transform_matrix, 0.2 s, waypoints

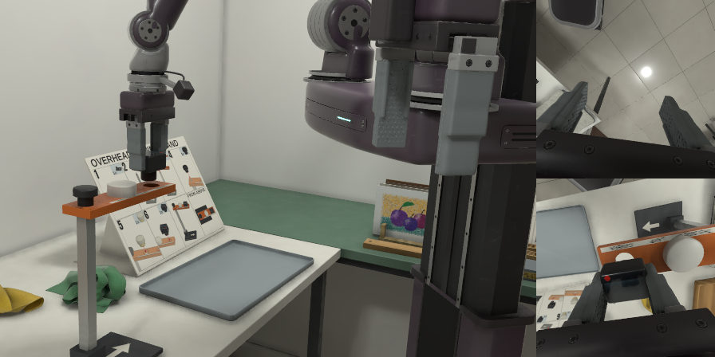R 417 -170 1116, 0 1 -100, 67 75 1, 49. L 251 458 1258, 0 -1 -100, 0 100 -1, 94. Base. Camera 492 868 1333, -27 -94 -23, -96 27 4
right matrix: -0.747 0.665 0.002 0.417 0.665 0.747 0.007 -0.170 0.003 0.007 -1.000 1.116; gripper: 0.049
left matrix: -1.000 0.002 0.002 0.251 0.001 1.000 -0.010 0.458 -0.002 -0.010 -1.000 1.258; gripper: 0.094
base: 0.000 0.000 0.000

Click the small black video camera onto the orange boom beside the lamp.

right matrix: -0.747 0.665 0.001 0.413 0.665 0.747 0.009 -0.166 0.006 0.007 -1.000 1.113; gripper: 0.040
left matrix: -1.000 0.001 0.003 0.251 0.001 1.000 -0.009 0.458 -0.003 -0.009 -1.000 1.258
